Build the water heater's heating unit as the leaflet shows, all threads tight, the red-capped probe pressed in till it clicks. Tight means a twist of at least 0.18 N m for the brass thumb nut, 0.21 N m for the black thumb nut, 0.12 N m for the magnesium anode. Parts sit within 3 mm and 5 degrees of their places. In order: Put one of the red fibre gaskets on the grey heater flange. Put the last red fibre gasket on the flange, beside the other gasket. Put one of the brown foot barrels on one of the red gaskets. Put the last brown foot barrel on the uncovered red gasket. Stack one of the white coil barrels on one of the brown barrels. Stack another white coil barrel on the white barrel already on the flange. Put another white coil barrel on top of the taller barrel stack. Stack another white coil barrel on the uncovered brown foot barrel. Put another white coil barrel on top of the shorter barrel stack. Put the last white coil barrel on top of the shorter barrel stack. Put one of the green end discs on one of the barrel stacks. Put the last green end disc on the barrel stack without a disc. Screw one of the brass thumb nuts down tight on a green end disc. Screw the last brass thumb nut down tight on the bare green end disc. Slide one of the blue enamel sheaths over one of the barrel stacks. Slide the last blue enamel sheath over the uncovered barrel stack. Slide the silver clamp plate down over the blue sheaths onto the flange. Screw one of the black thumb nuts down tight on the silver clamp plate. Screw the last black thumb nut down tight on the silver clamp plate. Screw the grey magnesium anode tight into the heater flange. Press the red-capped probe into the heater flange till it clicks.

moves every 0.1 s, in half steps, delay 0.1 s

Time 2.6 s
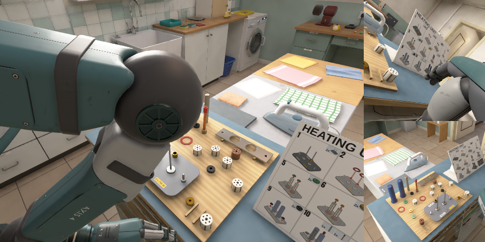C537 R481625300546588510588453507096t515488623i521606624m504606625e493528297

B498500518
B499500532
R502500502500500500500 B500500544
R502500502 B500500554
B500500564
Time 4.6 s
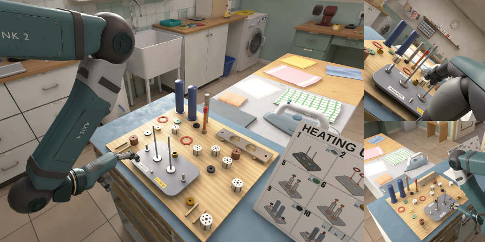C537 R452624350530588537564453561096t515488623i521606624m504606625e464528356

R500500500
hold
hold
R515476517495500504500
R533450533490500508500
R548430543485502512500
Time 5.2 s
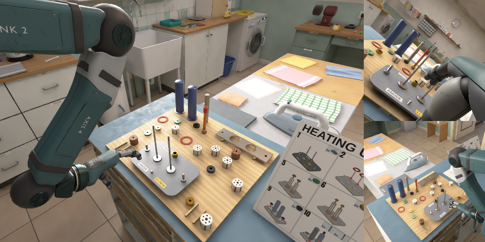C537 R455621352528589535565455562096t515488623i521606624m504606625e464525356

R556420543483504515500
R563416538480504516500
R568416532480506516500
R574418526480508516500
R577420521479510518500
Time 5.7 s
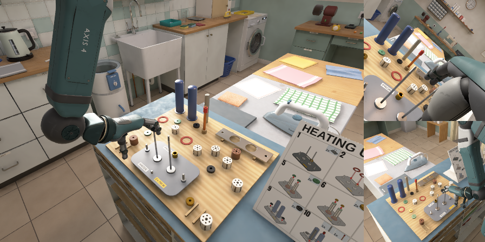C537 R470601361517597519572475564096t515488623i521606624m504606625e464478351

R581422514480510520500
R578426508480510520500
R568440501483508515500
R552456497488506511500
R530478498493502507500
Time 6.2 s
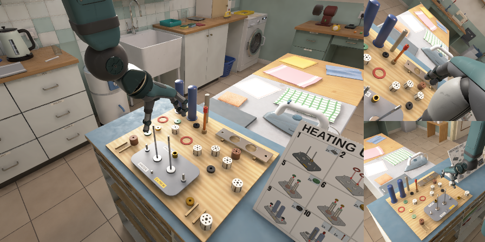C537 R488583364502600502579497561096t515488623i521606624m504606625e452446331

R511492498
hold
R500500500500500500500
R500502500
hold
hold
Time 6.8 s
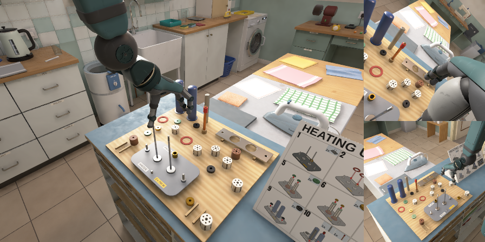C537 R491581363500600500580500560096t515488623i521606624m504606625e450444328

hold
R500498500
Re493500496
Re489502491
Re486504489
Re484504487
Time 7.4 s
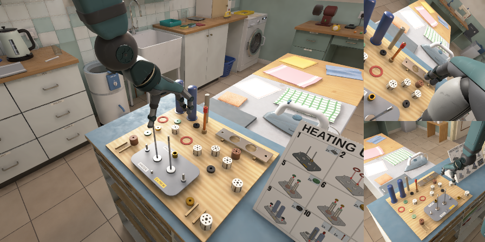C537 R491581363500600500580500560096t515488623i521606624m504606625e450444328

Re483506486
Re479508484
Re476510482
Re472510480
Re471512479
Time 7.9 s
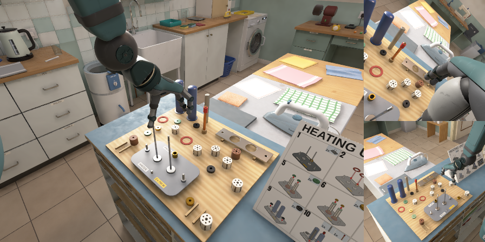C537 R491581363500600500580500560096t515488623i521606624m504606625e445446324

R500498500e469514478
Re469518475
Re467520474
Re465522473
Re465524473
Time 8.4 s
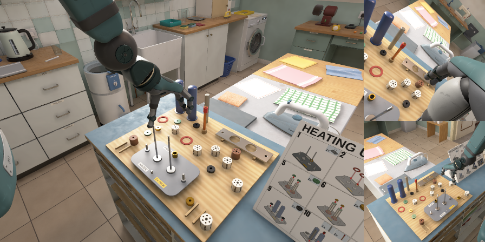C537 R491581363500600500580500560096t515488623i521606624m504606625e437451318

Re465526473
Re467528474
Re467528474
Re469530475
Re467532477
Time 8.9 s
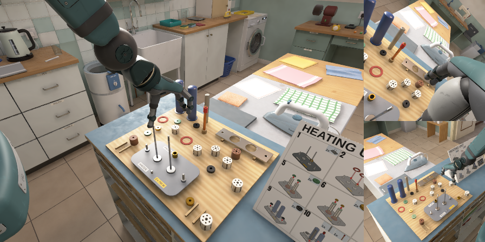C537 R491581363500600500580500560096t515488623i521606624m504606625e428458311

Re467534477
Re469534478
Re471534479
Re472536480
Re472538480
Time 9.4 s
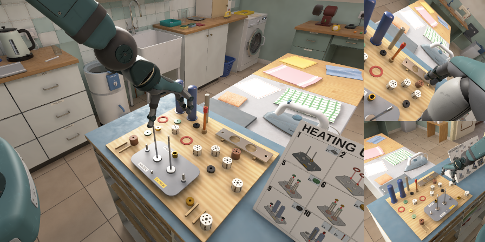C537 R491581363500600500580500560096t515488623i521606624m504606625e420466305

Re474538481
Re476538482
Re479534484
R500502500e484528487
Re489522491
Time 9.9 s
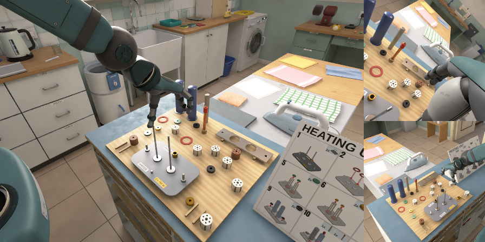C537 R491581363500600500580500560096t515488623i521606624m504606625e413476300

Re490518494
hold
Re495510497
hold
hold
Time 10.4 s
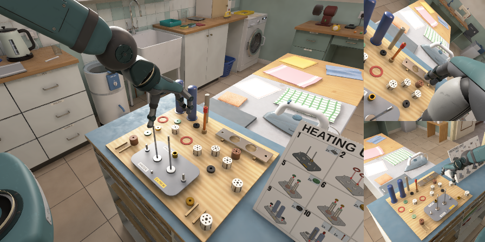C537 R491581363500600500580500560096t515488623i521606624m504606625e411480298

hold
hold
E495501
E475504
E448508
E429511
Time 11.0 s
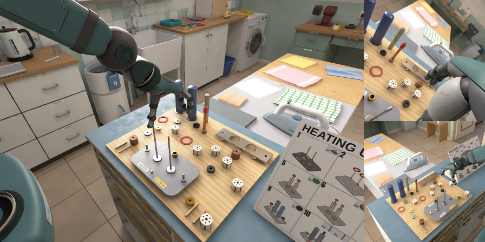C537 R491581363500600500580500560096t515488623i521606624m504606625e410481298

E431511
E453507
hold
hold
hold
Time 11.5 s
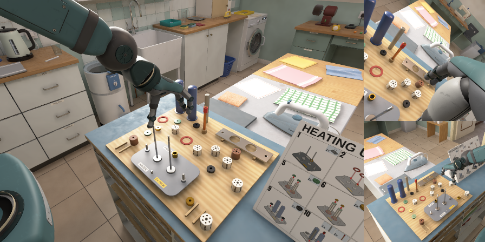C537 R491581363500600500580500560096t515488623i521606624m504606625e410481298

hold
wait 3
Ri499500500m500491500
Ri497500500m500470494
Ri495500500m501447474
Ri495500500m502450454
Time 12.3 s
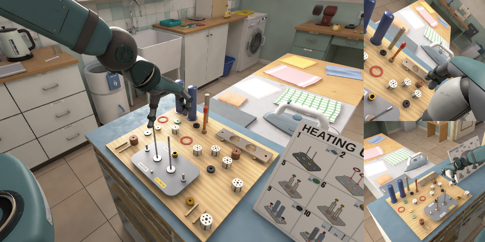C537 R491581363500600500580500560092t515488623i519606624m504584622e410481298

Rm502471457
Rm501491475
hold
hold
hold
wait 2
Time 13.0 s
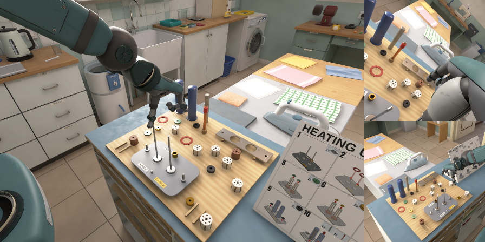C537 R491581363500600500580500560072t515488623i515605624m506544575e410481298

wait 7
R501520521503502503500t500502501i500496501
R501542544507504506500t500511502i500483502
R505562561509504506500t500512501i500483501
R506570567511506507500t500513500i500487500
R508576566513508507500t500508500i500496500
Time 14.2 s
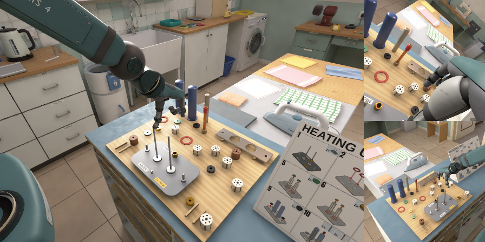C537 R491591373496600504581501558054t515497625i515589625m506544575e418482305

R511580565513510507500i500498500
R516584562513512507500t500503498
R516584558513512507500t500501500i500493500m500500499
R519586556513512505500t501519500i502478498m500500497
R521586555515512506500t500506500i500495500m500500499
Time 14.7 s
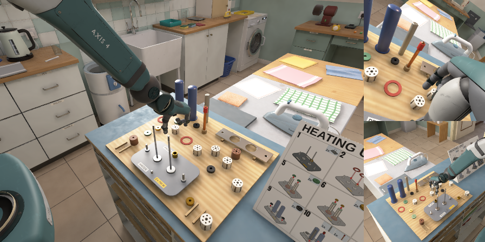C537 R495612389490598515587501550042t515506625i515582625m506544574e436491323

R522586553515512506500t499500499i499508500m500500501
R520582550513512505500
R515568541512510503500t500495500
R509550529510506502500i500502500
R505526514
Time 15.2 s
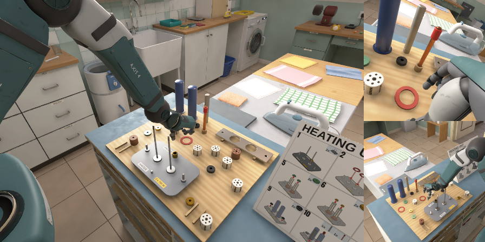C537 R499632402487596527591500541041t515509624i515585625m506544574e449506339

R501510502502502500500
R500500498
hold
hold
hold
R508512516500498500500
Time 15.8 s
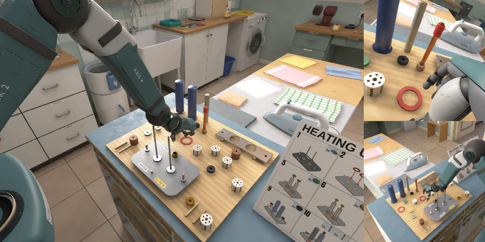C537 R500634403487595528592500540042t515508625i515585625m506544574e451509341

R515526532
R515534531500498500500
R510530517
R502522507
R500514502
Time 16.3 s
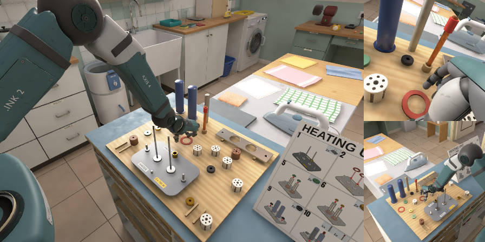C537 R502641408487595528591500542042t515508625i515585625m506544574e454515346

R500508500
hold
hold
hold
R500502500
R500504500
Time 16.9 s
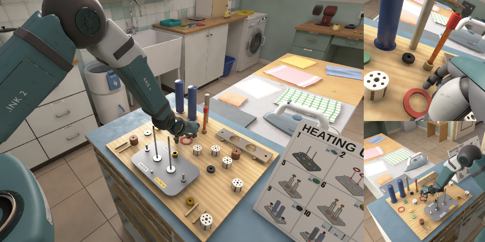C537 R502642409487595528591500542042t515508625i515585625m506544574e454517347

R500504500
hold
Rt500501500
hold
hold
R500504500
R500506500
Rt500501500
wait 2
R506504501
R510502502t500505500i500495500
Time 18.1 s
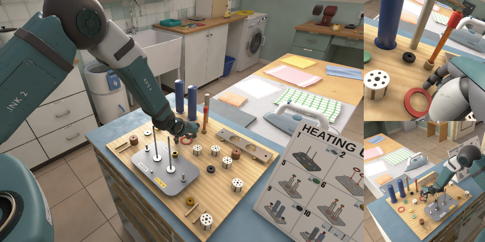C537 R502643409487595528591500542042t515508624i515585625m506544574e455517347

Rt500505500i500495500
Ri500495500
Rt500504500i500495500
Ri500495500
Rt499504500i500495500
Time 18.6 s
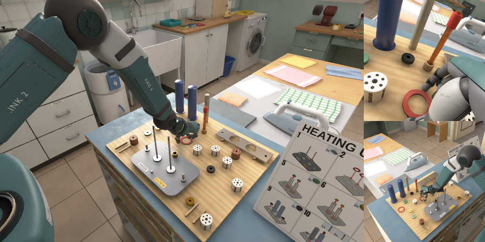C537 R503643409487595528591500541036t516511624i515579625m506544574e455518347

Rt499504500i500495500
Rt499504500i500495500
Rt500505500i500495500
Rt500501500i500499500
Rt500507499i501494499m500500499
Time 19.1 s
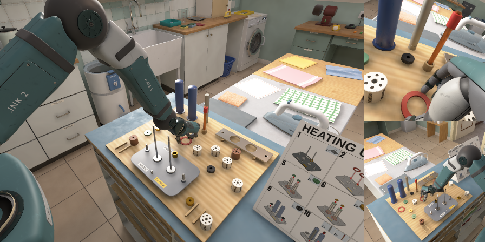C537 R503643409487595528591500541030t515514625i515574626m506544574e455518347

Rm500500497
Rt500508499i501493499
Rt500507500i500493499m500500497
Rt499507500i500492499m500500497
Rt499508499i500492499
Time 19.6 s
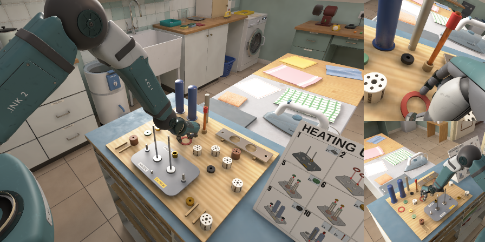C537 R503643409487595528591500541023t516519624i516569625m506544571e455518347

Ri501491498m500500498
R500504498t500510498i501490498m500500498
R500498498t500511498m500500498
R499486496t500512498i501489497m500500498
R497462487500502500500t501513498i502487497m500500498
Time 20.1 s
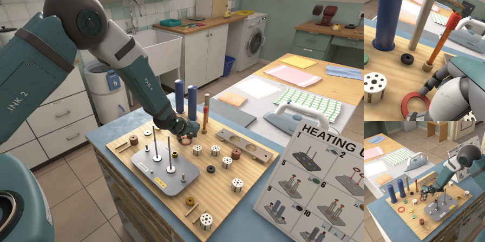C537 R503642409487595528591500541022t515519624i516569625m506544567e455517347

R494438474t501509499i501491498m500501497
R489420460500504500500t501507499i501493498
R487408453500504500500t501508499i500492498m500501498
R484404449500506500500t501510498i501490497
R483404446500506500500t501512498i501489497m500500499
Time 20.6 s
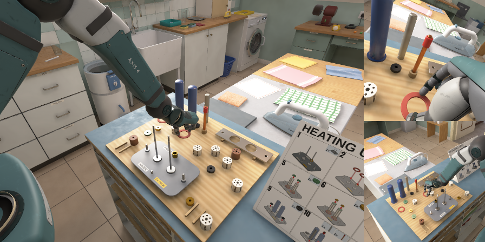C537 R501623400489595529592499539023t515519624i516569625m506545564e448504337

R482408442500506502500t501514497i501487496
R478410439498506501500t502517497i502485496
R475414434498506501500t502519496i502483495
R473420427500508500500
R469434418500510500500
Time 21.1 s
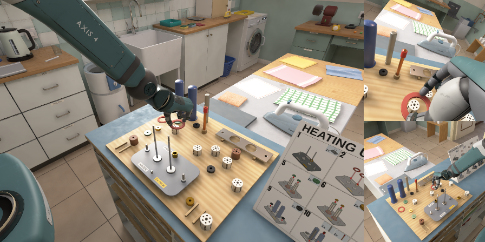C537 R495600384490595529594500533023t514519624i515568625m506545563e432488318

R468450414500510502500
R475482428498510501500
R484510449
R494516474498504500500t502515497i502486496
Rt501509498i501492498m500500499
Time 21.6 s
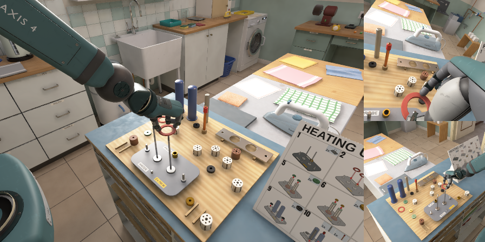C537 R489594367492595530597500526023t514519624i515568625m506545563e417482303

R500500498t501507499i501494499
hold
R502506500
R503530503
R505556505
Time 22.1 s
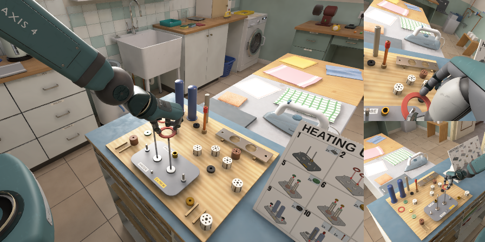C537 R489595366493595530597500525023t514519624i515569625m506545562e417482303

R505574505
R503582503500500500500
R500586500
R499588498
R500588498
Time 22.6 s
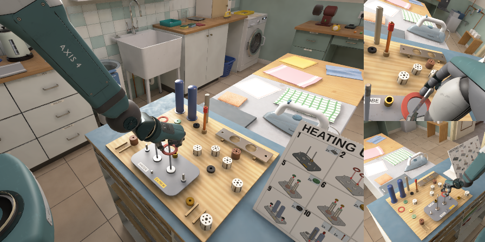C537 R490615367492595530597500525023t514519624i515569625m506545562e433487315

R500584498
R500572500
R500554500
R500530498
R500510498
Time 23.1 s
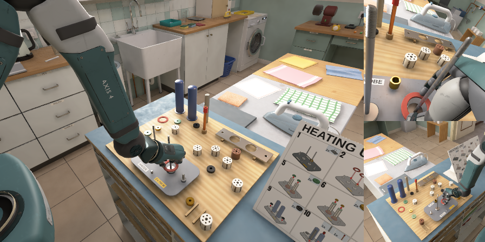C537 R490634367492595530597500525023t514519624i515569625m506545562e449499327

hold
hold
R498508500
R499516498
R500516498
